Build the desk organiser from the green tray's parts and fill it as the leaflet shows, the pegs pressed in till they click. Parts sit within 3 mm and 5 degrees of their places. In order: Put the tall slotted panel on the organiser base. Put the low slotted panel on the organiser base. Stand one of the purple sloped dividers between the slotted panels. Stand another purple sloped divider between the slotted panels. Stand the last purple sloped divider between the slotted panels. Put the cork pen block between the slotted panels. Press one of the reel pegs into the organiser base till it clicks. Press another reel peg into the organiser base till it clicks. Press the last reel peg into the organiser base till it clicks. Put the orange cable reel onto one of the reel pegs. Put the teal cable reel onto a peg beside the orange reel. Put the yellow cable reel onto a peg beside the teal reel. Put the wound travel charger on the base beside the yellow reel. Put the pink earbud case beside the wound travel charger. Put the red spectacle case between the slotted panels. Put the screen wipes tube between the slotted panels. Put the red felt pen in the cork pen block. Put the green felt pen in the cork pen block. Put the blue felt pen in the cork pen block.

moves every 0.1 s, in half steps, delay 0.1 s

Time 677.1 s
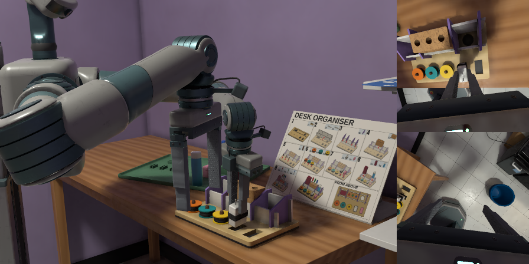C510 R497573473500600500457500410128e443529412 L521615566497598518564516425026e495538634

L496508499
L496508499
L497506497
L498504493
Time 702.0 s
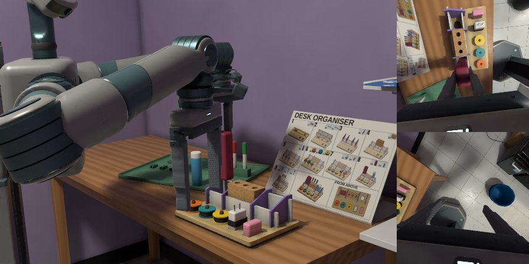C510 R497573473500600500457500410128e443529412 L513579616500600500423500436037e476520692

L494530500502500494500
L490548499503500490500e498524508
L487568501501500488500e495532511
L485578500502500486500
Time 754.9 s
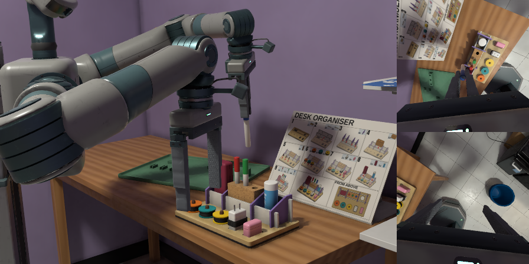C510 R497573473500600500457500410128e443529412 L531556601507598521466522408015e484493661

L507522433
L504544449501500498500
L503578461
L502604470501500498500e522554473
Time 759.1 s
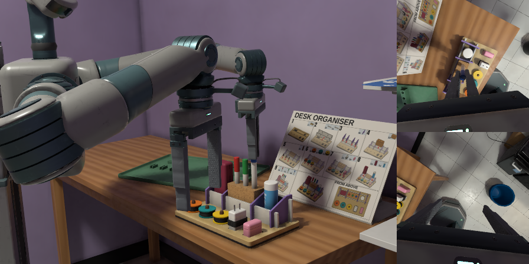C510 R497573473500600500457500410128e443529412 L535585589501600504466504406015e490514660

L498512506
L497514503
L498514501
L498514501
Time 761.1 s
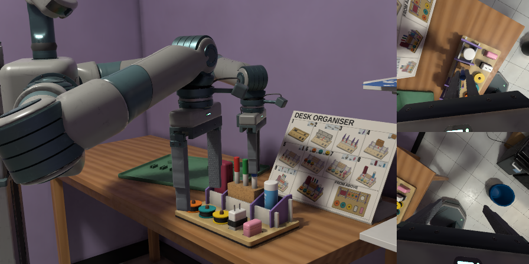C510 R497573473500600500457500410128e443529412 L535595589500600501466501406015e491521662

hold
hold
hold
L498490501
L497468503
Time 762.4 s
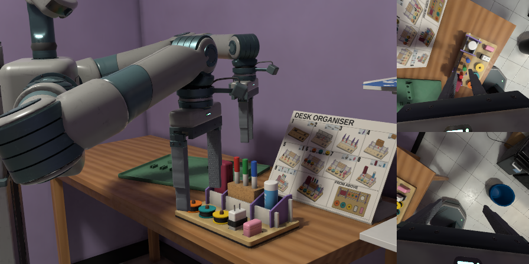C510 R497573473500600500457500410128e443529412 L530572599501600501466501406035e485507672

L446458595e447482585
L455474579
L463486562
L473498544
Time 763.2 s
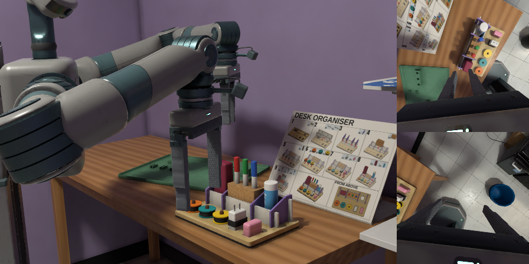C510 R497573473500600500457500410128e443529412 L519565619500600501466501406035e473504691

L495520503
L498514501
L498508501
L498504501
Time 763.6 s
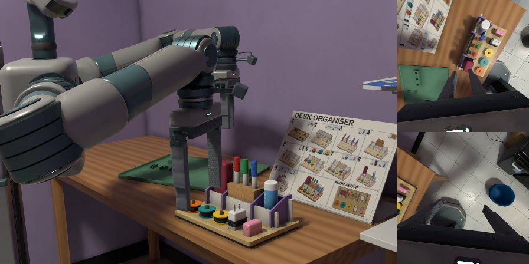C510 R497573473500600500457500410128e443529412 L518568620500600501466501406035e473506692

hold
hold
hold
hold
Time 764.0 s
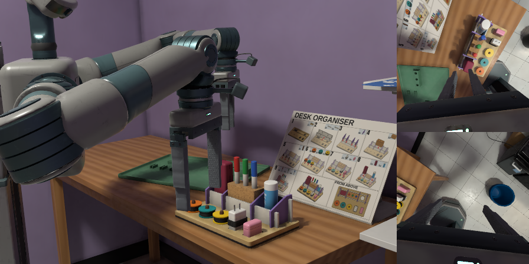C510 R497573473500600500457500410128e443529412 L518569620500600501466501406035e473506692

hold
hold
hold
hold
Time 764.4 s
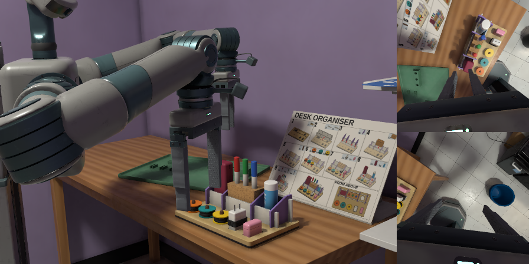C510 R497573473500600500457500410128e443529412 L518569620500600501466501406035e473506692

hold
hold
hold
hold
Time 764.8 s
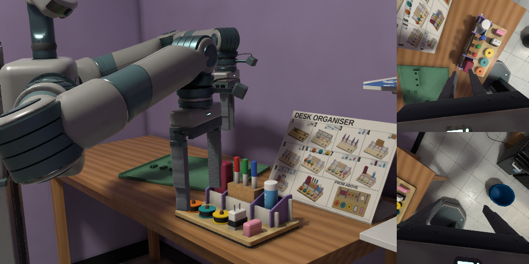C510 R497573473500600500457500410128e443529412 L518569620500600501466501406035e473506692

done
